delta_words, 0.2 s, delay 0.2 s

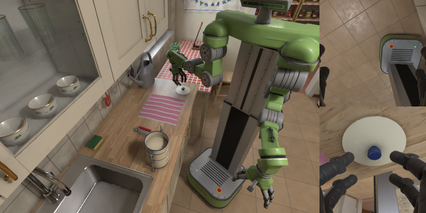R 142 859 1281, 30 91 -31, 72 0 70, 48, tips 19 -32 146, 18 31 147, -18 32 147, -18 -32 146. L 363 803 339, 0 100 0, -64 0 77, 126, tips 18 74 147, 18 -74 147, -18 -74 147, -18 74 147. Base. Camera 940, -3 66 75, 100 5 0

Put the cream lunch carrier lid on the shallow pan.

R right 2 away 3 ccw 1 close 1t500500500i500500500m500500500r500500500 L right 0 B500500500
